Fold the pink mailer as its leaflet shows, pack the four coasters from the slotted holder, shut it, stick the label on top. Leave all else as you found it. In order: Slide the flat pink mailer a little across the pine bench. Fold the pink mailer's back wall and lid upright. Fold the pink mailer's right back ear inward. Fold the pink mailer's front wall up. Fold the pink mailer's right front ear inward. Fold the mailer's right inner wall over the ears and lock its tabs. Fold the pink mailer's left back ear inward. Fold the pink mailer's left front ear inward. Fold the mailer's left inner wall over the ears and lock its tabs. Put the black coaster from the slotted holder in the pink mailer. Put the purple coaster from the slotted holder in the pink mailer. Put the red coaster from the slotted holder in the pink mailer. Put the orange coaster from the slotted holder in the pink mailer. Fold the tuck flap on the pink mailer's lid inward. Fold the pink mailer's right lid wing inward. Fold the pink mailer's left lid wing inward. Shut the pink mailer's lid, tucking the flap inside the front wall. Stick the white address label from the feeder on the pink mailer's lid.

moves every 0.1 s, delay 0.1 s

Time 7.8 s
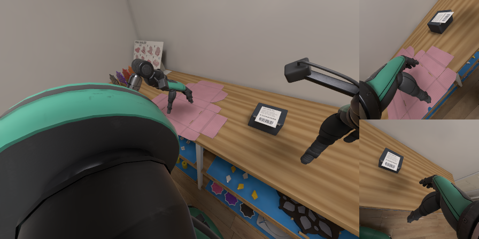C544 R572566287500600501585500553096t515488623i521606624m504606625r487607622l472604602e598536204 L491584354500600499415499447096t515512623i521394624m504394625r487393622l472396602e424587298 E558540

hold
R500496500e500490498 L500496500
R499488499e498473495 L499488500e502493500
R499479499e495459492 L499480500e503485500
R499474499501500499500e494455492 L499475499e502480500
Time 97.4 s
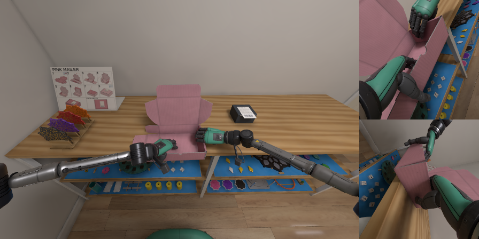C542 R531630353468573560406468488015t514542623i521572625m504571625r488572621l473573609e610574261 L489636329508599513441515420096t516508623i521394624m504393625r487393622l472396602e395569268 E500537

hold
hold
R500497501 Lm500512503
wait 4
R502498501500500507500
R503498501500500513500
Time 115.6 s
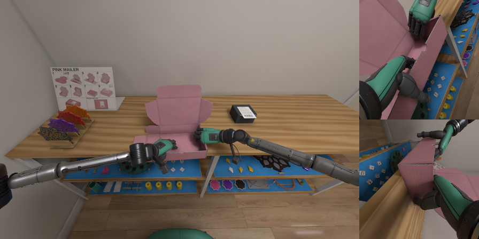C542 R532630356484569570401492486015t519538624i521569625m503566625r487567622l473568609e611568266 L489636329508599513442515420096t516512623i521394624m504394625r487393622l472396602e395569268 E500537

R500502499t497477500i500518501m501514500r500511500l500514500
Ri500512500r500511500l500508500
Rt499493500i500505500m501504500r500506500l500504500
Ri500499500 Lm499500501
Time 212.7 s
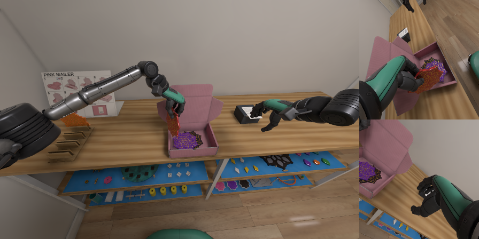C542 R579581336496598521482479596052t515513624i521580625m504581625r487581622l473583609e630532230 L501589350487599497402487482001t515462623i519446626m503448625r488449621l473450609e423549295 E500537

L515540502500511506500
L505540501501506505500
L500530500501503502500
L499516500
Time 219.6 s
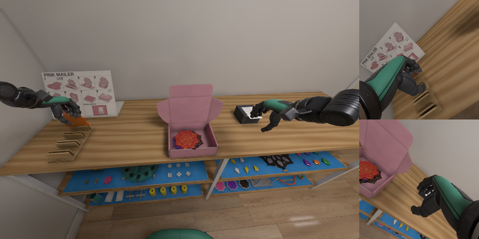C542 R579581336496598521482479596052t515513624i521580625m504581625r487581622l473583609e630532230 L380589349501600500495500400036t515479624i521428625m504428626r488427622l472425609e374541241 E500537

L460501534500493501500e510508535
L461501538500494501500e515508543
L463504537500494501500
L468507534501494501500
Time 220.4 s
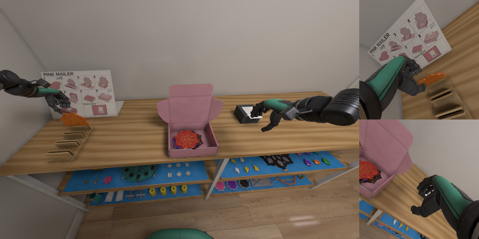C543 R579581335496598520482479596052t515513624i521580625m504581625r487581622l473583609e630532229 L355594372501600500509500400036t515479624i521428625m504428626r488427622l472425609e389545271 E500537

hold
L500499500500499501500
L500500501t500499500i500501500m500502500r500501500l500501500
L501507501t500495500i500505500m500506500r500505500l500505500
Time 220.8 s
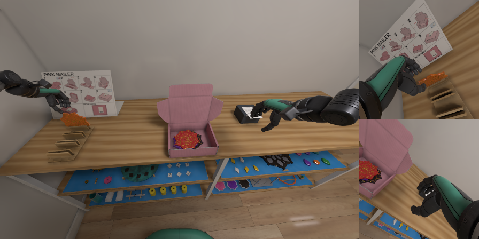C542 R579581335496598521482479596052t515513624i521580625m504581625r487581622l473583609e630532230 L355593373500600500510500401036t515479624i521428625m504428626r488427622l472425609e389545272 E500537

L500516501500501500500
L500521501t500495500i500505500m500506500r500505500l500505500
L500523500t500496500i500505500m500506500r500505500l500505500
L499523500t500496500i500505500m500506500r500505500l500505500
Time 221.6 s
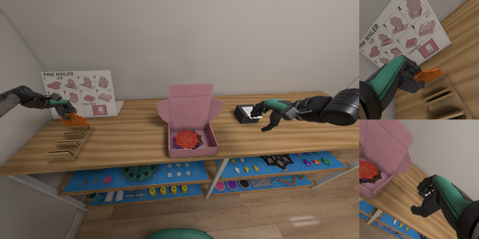C542 R579581335496598521482479596052t515513624i521580625m504581625r487581622l473583609e630532229 L355609373501600500509500400012t515468624i521440625m504443626r488440622l472438609e393550275 E500537

Lt500496500i500505500m500506499r500505500l500506500
Lt500496500i500505500m500501499r500505500l500506500
Lt500495500i500505500r500505500l501505500
Lt500495500r500501500
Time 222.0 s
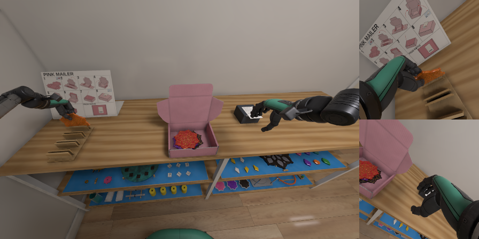C542 R579581335496598520482479596052t515513624i521580625m504581625r487581622l473583609e630532229 L355608373500600500509500400005t515464625i521445626m504444626r488445622l472445609e393550275 E500537

Lt501492497i500505498m500505498r500503499l500504500
Lt502481492i499511495m500508497r500505498
Lt504470485i499517491m501511495r501506497l501503499
L500495499500500500500t504470485r501506497
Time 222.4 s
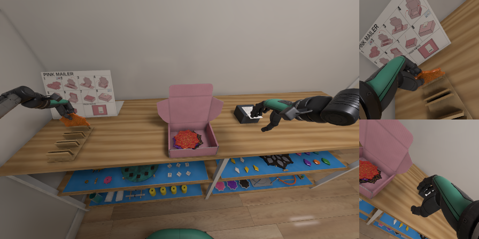C542 R579581335496598520482479596052t515513624i521580625m504581625r487581622l473583609e630532229 L355609373500600500509500400002t515463624i522446625m504446625r487445622l472448610e393550275 E500537

L500488499t504470485i498517492m501510496l502503499
L500481499l501501499
L501478499
L501474500l501500500
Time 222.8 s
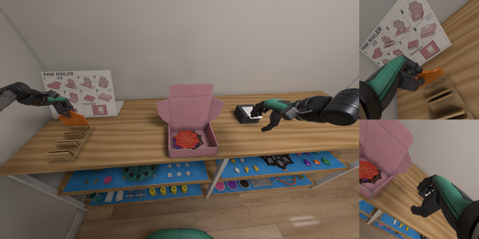C542 R579581335496598521482479596052t515513624i521580625m504581625r487581622l473583609e630532230 L355602373500600500509500400001t517463624i526447625m505446625r488446622l473450608e391548274 E500537

L500467500
L500464500
L501463500
L501473499
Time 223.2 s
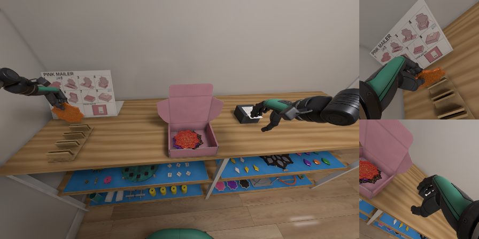C542 R579581335496598521482479596052t515513624i521580625m504581625r487581622l473583609e630532229 L355588373500600500509500400001t517463624i526447625m505447625r488446621l473450609e390543272 E500537

hold
L500498500i494518492
hold
Lt501470485l501501499
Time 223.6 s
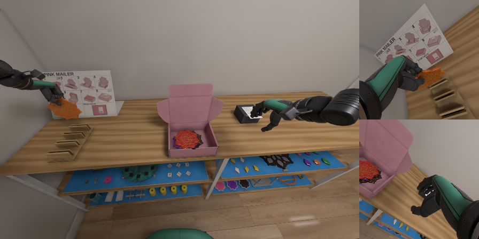C542 R579581335496598521482479596052t515513624i521580625m504581625r487581622l473583609e630532230 L355585373500600500509500400001t517462624i522445626m505447625r488448621l473450609e389542272 E500537

Lt502471486m500508496r500501500l499500500
hold
hold
Lt501473487r500501500
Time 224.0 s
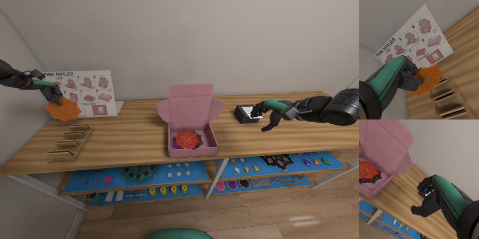C542 R579581335496598521482479596052t515513624i521580625m504581625r487581622l473583609e630532230 L355585373500600500509500400000t516461623i518444626m504447625r488450621l472450609e390542273 E500537

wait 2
L507499486500502500500e483502475
L515499471500504500500t500473487i502521490r500502499l501501500e469502454
L518500461500505500500
L521499456500506499500
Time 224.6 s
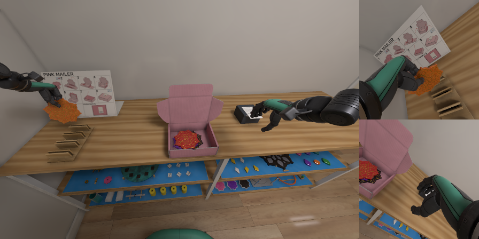C542 R579581335496598520482479596052t515513624i521580625m504581625r487581622l473583609e630532229 L359585365499600500505500400000t516461623i518444626m504447625r488450620l473450609e380543257 E500537

L525499453500507499500
L533499455500508499500
L540500462499509499500
L548500476499511499500
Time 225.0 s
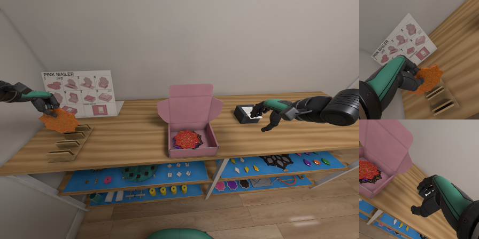C542 R579581336496598520482479596052t515513624i521580625m504581625r487581622l473583609e630532230 L371585346499600501495501400000t516461623i519444626m504447625r488450620l473451609e373538236 E500537

L554500489499512499500t499473487
L557500496499512499500
L558500499499512499500
L557500500499512499500
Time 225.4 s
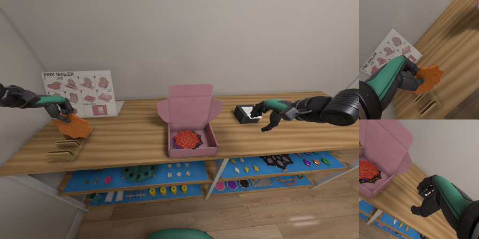C542 R579581335496598520482479596052t515513624i521580625m504581625r487581622l473583609e630532230 L393585341500600500478500402000t516461623i519444626m504447625r488450620l473451609e373537235 E500537

L557499499500512499500
L557499499500512499500
L557500500500512500500
L556500501499513500500t498473488i500522490e506505525
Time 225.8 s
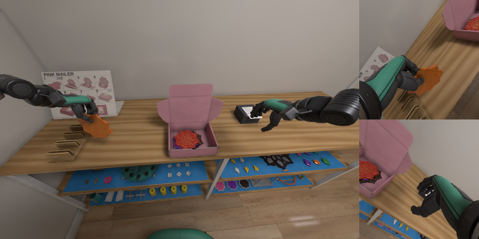C542 R579581336496598521482479596052t515513624i521580625m504581625r487581622l473583609e630532230 L418585341500600500461500408000t516461623i519444626m504447625r488450620l473451609e375541242 E500537

L556499502499513500500e509506529
L556498504499515500500
L557499505499516500500t498471486i497519491m501507497r501504498
L557498506499517501500i497517492m500506497
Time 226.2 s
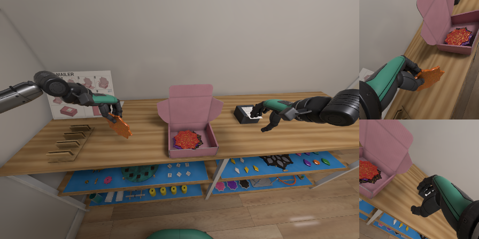C542 R579581336496598521482479596052t515513624i521580625m504581625r487581622l473583609e630532230 L442585342499600499443498418001t515463624i523447625m504447625r487449621l473451609e380545257 E500537

L556498507499518501500
L556498507499518501500e528506541
L555498507499518502500e531503539
L552500506499519502500e534502537
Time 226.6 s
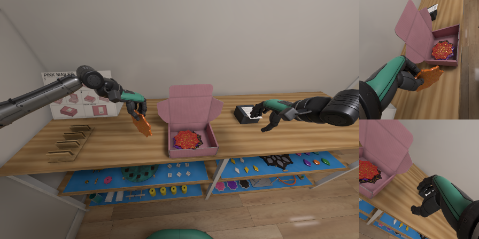C542 R579581335496598520482479596052t515513624i521580625m504581625r487581622l473583609e630532230 L466584345497600497423496436001t514462624i519446625m503447625r488449621l473451609e392548274 E500537

L549501505499519502500i501519491r500503499
L545503504499519502500
L542503504499519502500
L541503504500519503500
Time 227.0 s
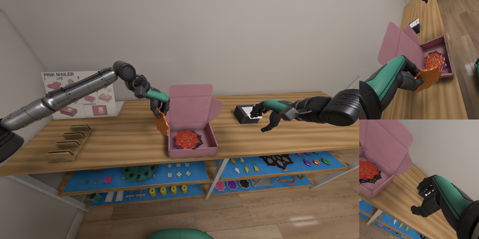C542 R579581336496598520482479596052t515513624i521580625m504581625r487581622l473583609e630532230 L486585347492600497408492461001t513462624i517446625m503447625r487449621l473451609e407549287 E500537

L541503504500519503500
L541504503500519503500
L539509503499518503500
L529524503499516505500
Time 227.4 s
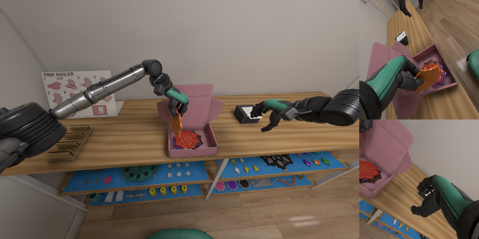C542 R579581336496598521482479596052t515513624i521580625m504581625r487581622l473583609e630532230 L504587349487599499401487489001t513462624i516446625m503447625r487449621l473451609e426549296 E500537

L517537502500513507500e531506506
L507538501501508505500t501472487i503520491r501504498e518508502
L502528501501504502500e507508499
L500515500
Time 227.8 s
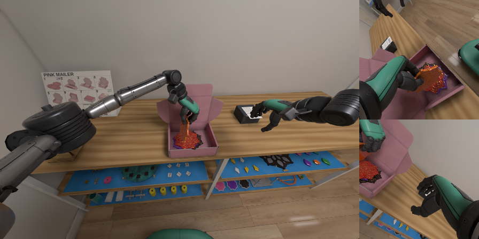C542 R579581336496598520482479596052t515513624i521580625m504581625r487581622l473583609e630532230 L510600350480598500402480505001t513462624i517446625m503447625r487449621l473451609e435552297 E500537

L499505499
Li499519491l499500500
hold
L500499501500499500500t499479491i499513494m501504498r500503499
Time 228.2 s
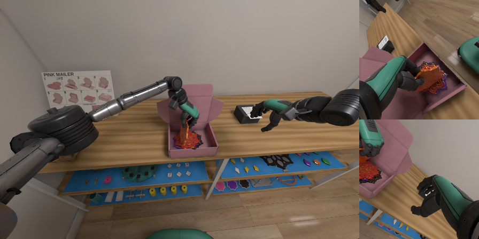C542 R579581336496598521482479596052t515513624i521580625m504581625r487581622l473583609e630532230 L510604350480598501402479506001t515463624i523446626m503447625r488449621l473451609e435553297 E500537

L499499503500495500500t499493498i497504498m500501499r500501499l501500500
L500499505500493500500t499500500i497498500m500499500r500500499l501500500
L504500504500494500500t499501500i498498500m500499500r500499500l501499500
L510501502500496500500t500501499i499498500m500498500r500498500l500497500
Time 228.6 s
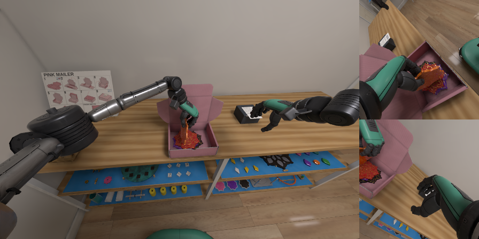C542 R579581336496598521482479596052t515513624i521580625m504581625r487581622l473583609e630532230 L510604351479598500402479500004t515464624i521445625m503446625r487448621l473450609e435553297 E500537

L515503501t500501499i499498500m500497500r500497500l500496500
L518505501501498500500t500505500i500494500m500492500r500492500l500492500
L520510501501497500500t500511500i500489500m500488500r500486501l500484500
L519514501500497500500t500515501i501485500m500485500r500482501l499482501
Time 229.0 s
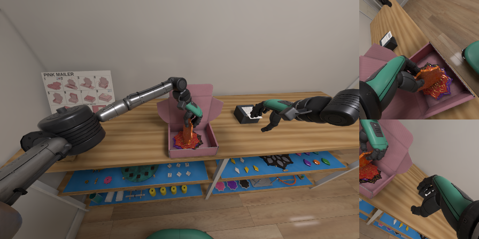C542 R579581336496598521482479596052t515513624i521580625m504581625r487581622l473583609e630532230 L517606352479598499402479495012t514468624i520440625m503441626r487443621l473444609e443554298 E500537

L517517501500498501500t501517500i501483500m500484500r500481501l500482501
L515518501500498502500t501516500i500483500m500483500l499482500
L512519501500499502500t500510500i500489500r500488500l500486499
L509519501501500502500t500505500m501493500l500491499
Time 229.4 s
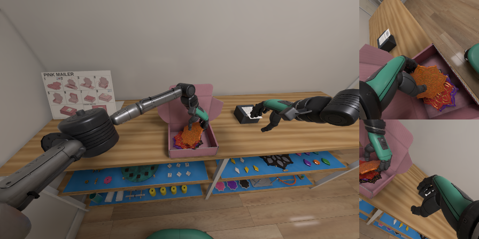C542 R579581336496598521482479596052t515513624i521580625m504581625r487581622l473583609e630532230 L524614352477597497403477492052t515487624i521420626m503420626r487422622l472421610e452556297 E500537

L507518500r500495499
L505517500e510502499
L502514500500500499500l500499500e505501499
L501511500500500498500
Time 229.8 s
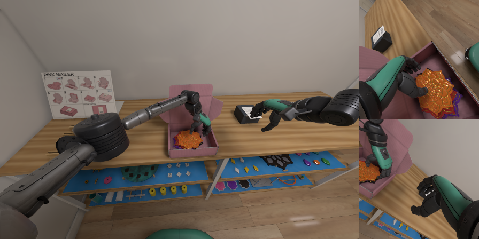C542 R579581336496598521482479596052t515513624i521580625m504581625r487581622l473583609e630532230 L527621352476597498403476492058t515490624i521417626m504416626r487416621l472415609e456557296 E500537

L499509500500500497500
L498506500501500495500
L498504500501500494500
L498503500501500494500
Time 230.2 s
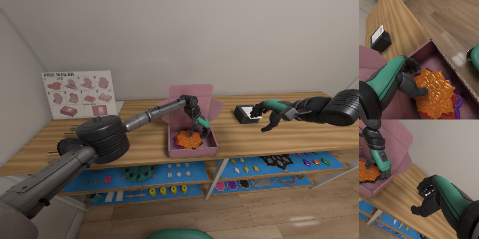C542 R579581336496598521482479596052t515513624i521580625m504581625r487581622l473583609e630532230 L527625352482598498402482492058t515490624i521417626m504416626r487416621l472414609e453560295 E500537

hold
hold
L499496499
L495478497
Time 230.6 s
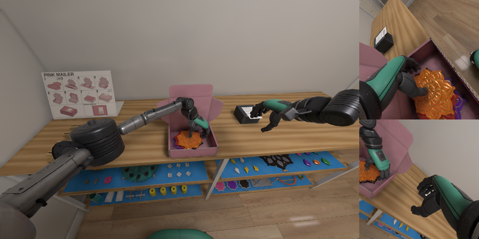C542 R579581336496598521482479596052t515513624i521580625m504581625r487581622l473583609e630532230 L527626352486599499401486492058t515490624i521417626m504416626r487416621l472414609e451561295 E500537

L488460496500499499500
L480457494500496497500
L473464491501492495500e451489499
L472474490501487494500
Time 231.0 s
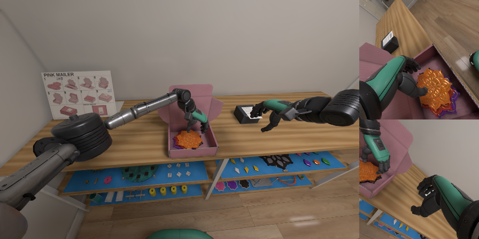C542 R579581336496598521482479596052t515513624i521580625m504581625r487581622l473583609e630532230 L521611350488599499401488488058t515490624i521417626m504416626r487416621l472414609e435556296 E500537

L473482489502484492500
L475485488502483491500
L475485488502484491500
L476486490502484492500
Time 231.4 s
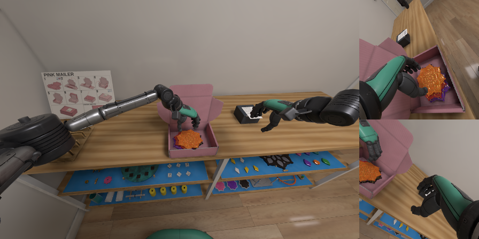C542 R579581336496598521482479596052t515513624i521580625m504581625r487581622l473583609e630532230 L510603346500600502406501465058t515490624i521417626m504416626r487416621l472414609e414556289 E500537

L476488491503483492500
L478491493504483493500
L480493494505483493500
L481494495505483494500
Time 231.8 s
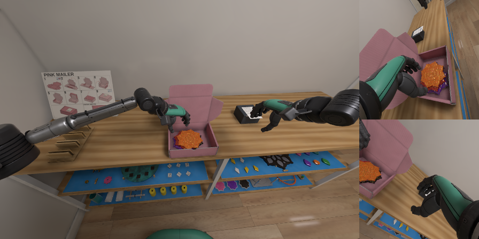C542 R579581336496598521482479596052t515513624i521580625m504581625r487581622l473583609e630532230 L500598343510599509419514443058t515490624i521417626m504416626r487416621l472414609e401557280 E500537

L481495495505484494500
L482495496506484494500
L482495496506483495500
L482495495505483495500
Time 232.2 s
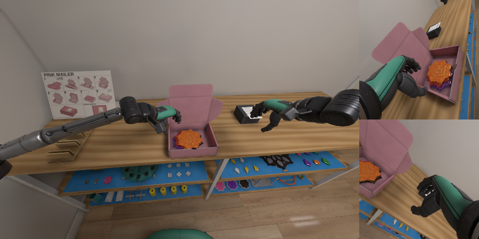C542 R579581336496598521482479596052t515513624i521580625m504581625r487581622l473583609e630532230 L492595341516596521438526426058t515490624i521417626m504416626r487416621l472414609e393559272 E500537

L483496496505484495500
L489498498504490497500
hold
L500500500
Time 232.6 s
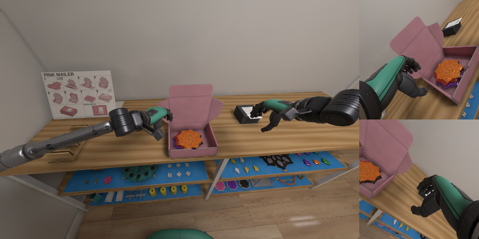C542 R579581336496598521482479596052t515513624i521580625m504581625r487581622l473583609e630532230 L486594341517594530454534418058t515490624i521417626m504416626r487416621l472414609e390561267 E500537

hold
hold
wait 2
L499501500
hold
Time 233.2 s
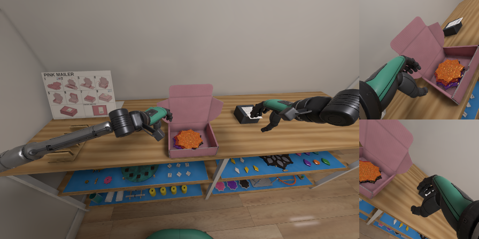C542 R579581336496598521482479596052t515513624i521580625m504581625r487581622l473583609e630532230 L486594341517594530454534418058t515490624i521417626m504416626r487416621l472414609e390561267 E500537

hold
hold
B499497501
B496489505
B492478511
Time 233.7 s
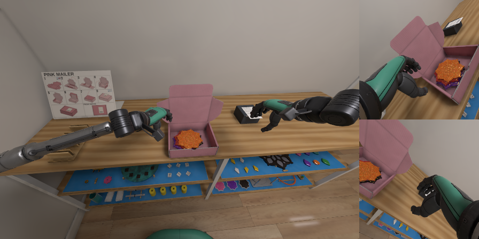C542 R579581335497598520482479596052t515513624i521580625m504581625r487581622l473583609e631532229 L487594340517594530454534418058t515490624i521417626m504416626r487416621l472414609e391561266 E500537

L504498498500500500500 B489469515
B488465516
B488466515
B490472513
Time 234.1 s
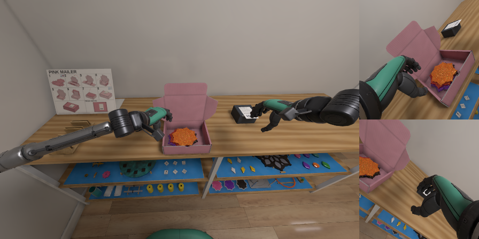C542 R579581336496598521482479596052t515513624i521580625m504581625r487581622l473583609e629532230 L486594341517594530454534418058t515490624i521417626m504416626r487416621l472414609e389561267 E500537

B493482509
hold
hold
hold
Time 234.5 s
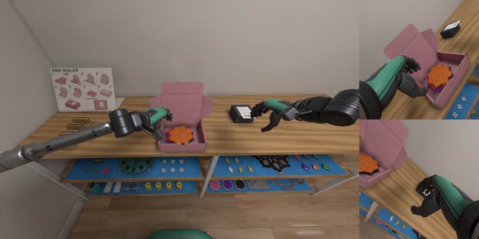C542 R579581336496598521482479596052t515513624i521580625m504581625r487581622l473583609e630532230 L486594341517594530454534418058t515490624i521417626m504416626r487416621l472414609e390561267 E500537

hold
hold
hold
hold
